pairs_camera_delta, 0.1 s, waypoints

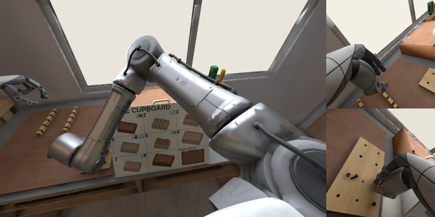R -266 198 586, 7 75 66, 5 -66 75, 0, tips 17 42 134, 26 58 136, 7 59 135, -11 44 68. L -522 -39 539, 25 62 74, -29 78 -55, 24, tips 15 -30 134, 26 -70 135, 6 -70 136, -11 -44 71. Base. Head -30 41. Camera 589, 0 -75 -66

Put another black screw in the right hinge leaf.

R: position x=+0 y=-11 z=-9 rotation rx=+0.1 ry=+0.1 rz=+0.1 grip=+1 thumb thumb_x=+1 thumb_y=+2 thumb_z=+0 index index_x=+0 index_y=-2 index_z=+0 middle middle_x=-1 middle_y=-2 middle_z=+0 ring ring_x=+0 ring_y=+0 ring_z=+0 | L: position x=+1 y=+0 z=+0 rotation rx=-0.2 ry=-0.5 rz=-0.4 grip=+1 thumb thumb_x=+0 thumb_y=+0 thumb_z=+0 index index_x=-1 index_y=-1 index_z=-1 middle middle_x=+0 middle_y=-1 middle_z=-1 ring ring_x=+0 ring_y=+0 ring_z=-1 | base forward=+0 left=-1 turn_left=+0.0 | head pan=+0.3 tilt=+0.0
